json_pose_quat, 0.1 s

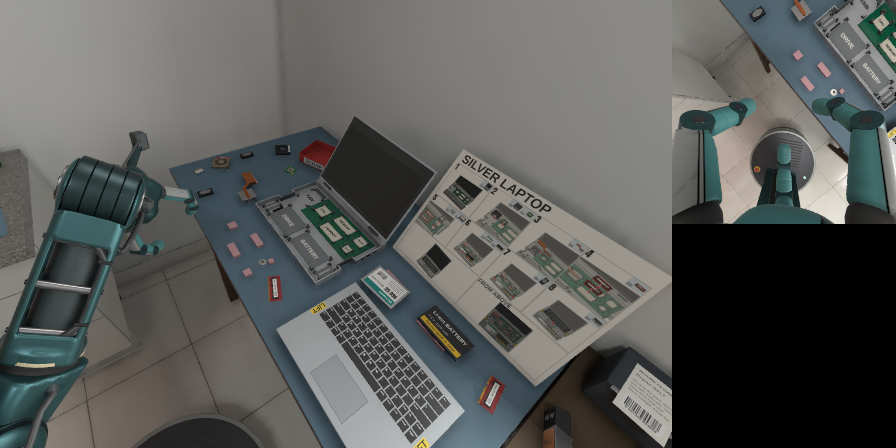R 413 61 1000, 46 9 -89, -28 -93 -24, 75, tips 0 -46 153, 40 23 152, -40 23 152. Base. Camera 106 -308 1419, 68 11 -72, 25 -97 8
{"arm": {"position": [0.413, 0.061, 1.000], "rotation": [0.084, -0.956, 0.167, -0.224], "gripper": 0.075, "thumb": [0.000, -0.046, 0.153], "index": [0.040, 0.023, 0.152], "middle": [-0.040, 0.023, 0.152]}, "base": [0.000, 0.000, 0.000]}

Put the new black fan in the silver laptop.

{"arm": {"gripper": 0.074, "index": [0.039, 0.023, 0.153], "middle": [-0.039, 0.023, 0.153]}, "base": [0.030, 0.002, 0.120]}
